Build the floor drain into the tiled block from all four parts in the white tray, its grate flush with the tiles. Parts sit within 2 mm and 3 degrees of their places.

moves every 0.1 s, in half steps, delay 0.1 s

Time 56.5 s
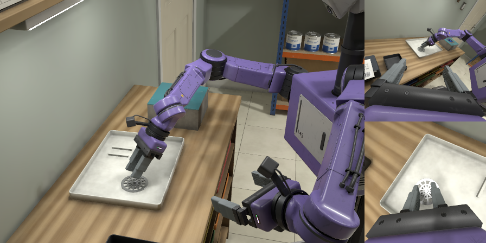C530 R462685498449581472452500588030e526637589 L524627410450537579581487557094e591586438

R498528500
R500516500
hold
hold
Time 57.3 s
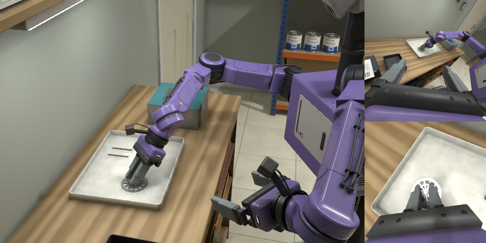C530 R462690498449581472452500588011e525639589 L524627410450537579581487557094e591586438

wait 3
R500474500
R500444502500502500500
R501406508500508500500
R505382520500516500500
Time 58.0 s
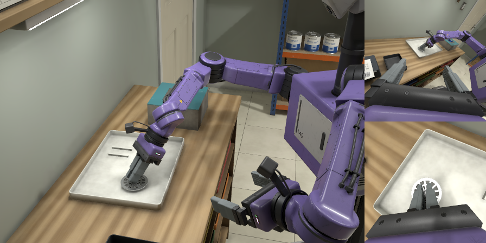C530 R462685498449581473453500588011e526635589 L524627410450537579581487557094e591586438

R514378547500524500500
R522388576500528500500
R532418605502530500500e532460574
R539448626502530500500
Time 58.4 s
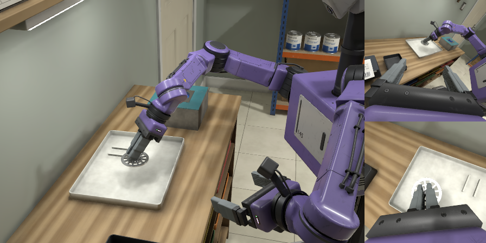C530 R463668504446581478462500593011e528627592 L524627410450537579581487557094e591586438

R545474637502528498500
R545490643500526498500
R548498645502524498500
R548502647502524500500
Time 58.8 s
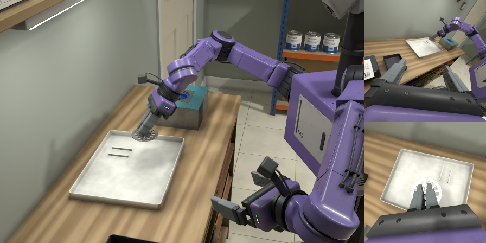C530 R470661525443581487477500597011e535625608 L524627410450537579581487557094e591586438

R550502645502524500500
R550502645502526498500
R550502645500526498500
R548502645500526498500
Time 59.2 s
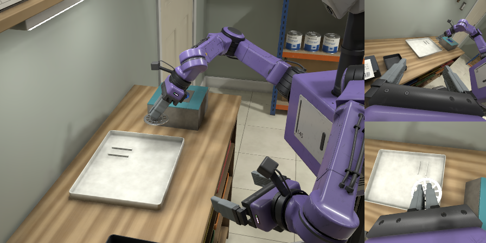C530 R478661551442581496492500600011e550629630 L524627410450537579581487557094e591586438

R548502645502524498500
R548502645502524500500
R550502645502524500500
R550504645502526498500
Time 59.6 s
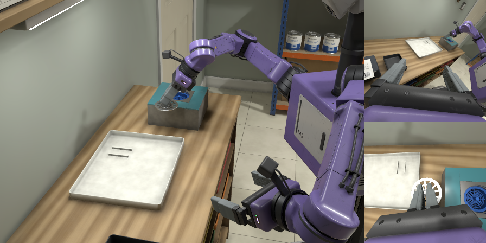C530 R486661575442581503506500600011e566638642 L524627410450537579581487557094e591586438

R549502641502526498500
R546506633502524498500
R537516608502518500500
R526528577502514500500
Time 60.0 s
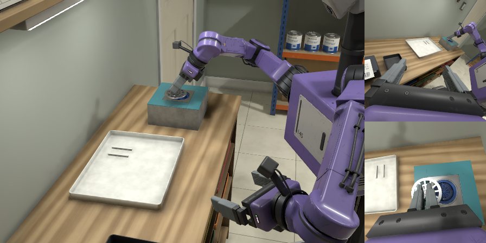C530 R493661595443581510518500598011e577648647 L524627410450537579581487557094e591586438

R516534546
R507532521
R503522508
hold
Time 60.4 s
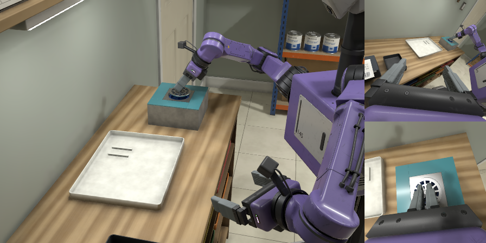C530 R496667605444581514524499597011e585656649 L524627410450537579581487557094e591586438

hold
hold
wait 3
R496504503499500494500
R492508503498500488500
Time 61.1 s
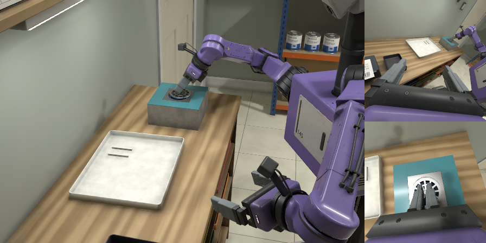C530 R496668605444581515524499597011e585656649 L524627410450537579581487557094e591586438

R492510503498500488500
R494508501
hold
R498502500
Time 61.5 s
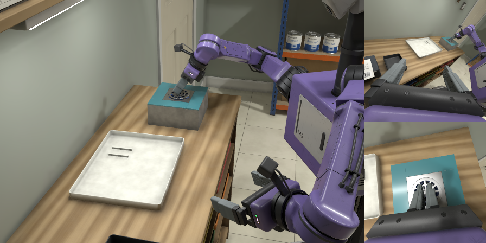C530 R495669606448584514524498597011e583654648 L524627410450537579581487557094e591586438

hold
R498502500500500502500
R498504500501500506500
R502506500502500512500
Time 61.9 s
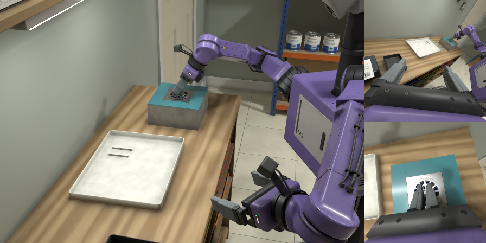C530 R495669606448584514524498597011e583654648 L524627410450537579581487557094e591586438

hold
hold
hold
hold
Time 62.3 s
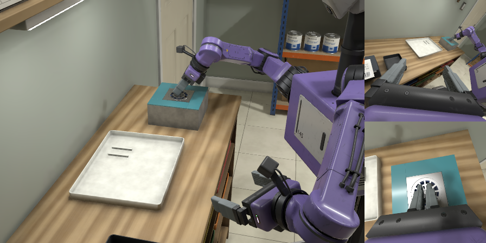C530 R495670606444581515524499597011e585656649 L524627410450537579581487557094e591586438

R500502500502500500513
hold
hold
hold
hold
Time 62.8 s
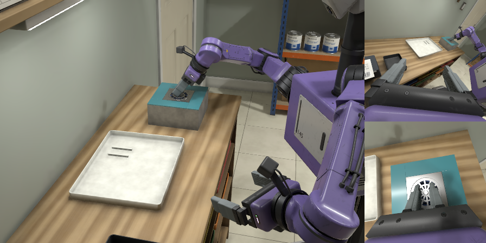C530 R495670606444581515524498597024e585656649 L524627410450537579581487557094e591586438

hold
R502480500500500500506
R504458499500500500523
R514432496
R527416492500500500522
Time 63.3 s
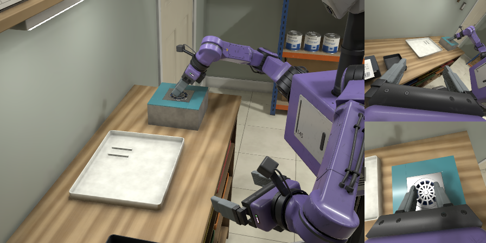C530 R495668606444581515524498597047e584655648 L524627410450537579581487557094e591586438

R547406488
R560406484500500500517
R566412483
R562422482500502500508
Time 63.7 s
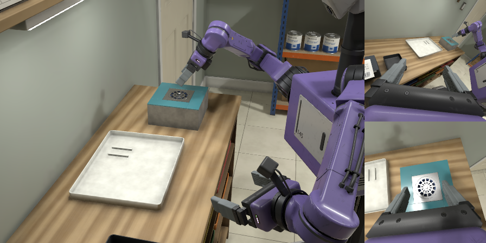C530 R501654604444581515524498597086e582652648 L524627410450537579581487557094e591586438

R550436485
R539450489
R523470493
hold
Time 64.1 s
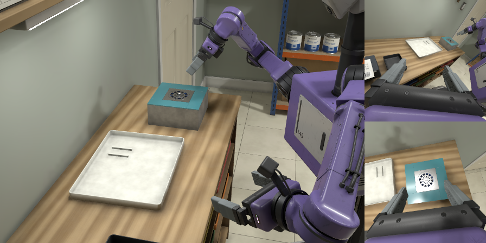C530 R511641601444581516524498597094e579648648 L524627410450537579581487557094e591586438

R504496499
hold
hold
hold
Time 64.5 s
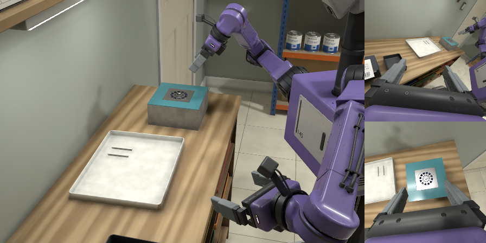C530 R512640601444581516524498597094e579647648 L524627410450537579581487557094e591586438

hold
hold
hold
hold
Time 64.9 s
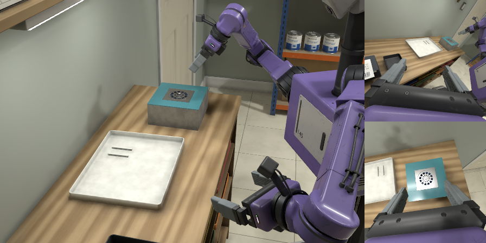C530 R512640601444581516524498597094e579647648 L524627410450537579581487557094e591586438

hold
hold
hold
hold
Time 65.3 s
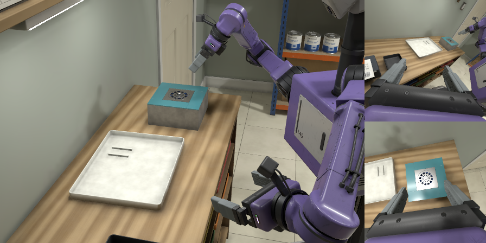C530 R512640601444581516524498597094e579647648 L524627410450537579581487557094e591586438

done
